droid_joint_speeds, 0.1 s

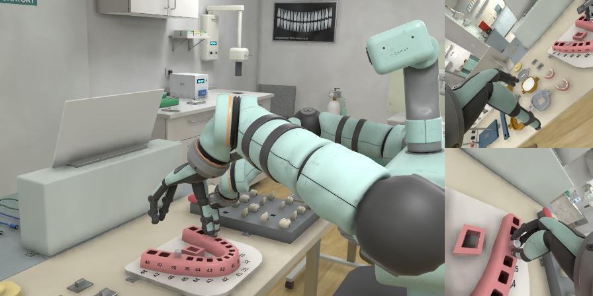R joints 103 31 -95 92 95 -102 152, 548 -34 57, 0 3 -100, 84 -54 -1, 9, tips 7 28 103, 23 51 105, 4 49 104. L joints 99 131 -68 137 124 -78 56, 348 372 267, 0 0 -100, -100 0 0, 81, tips 13 10 103, 18 -89 104, 3 -90 105. Torso joints 219. Base. Camera -63 947 556, 50 -84 -23, -86 -52 2

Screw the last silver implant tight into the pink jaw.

[0.00, -0.01, 0.00, -0.01, 0.00, 0.00, 0.00, 0.83, 0.003, -0.029, 0.001, -0.002, 0.027, 0.001, -0.001, 0.027, 0.001, 0.00, 0.01, -0.01, 0.00, 0.00, 0.01, -0.02, 0.00, 0.000, 0.000, 0.000, 0.000, 0.000, 0.000, 0.000, 0.000, 0.000, 0.000, 0.000, 0.000, 0.00]
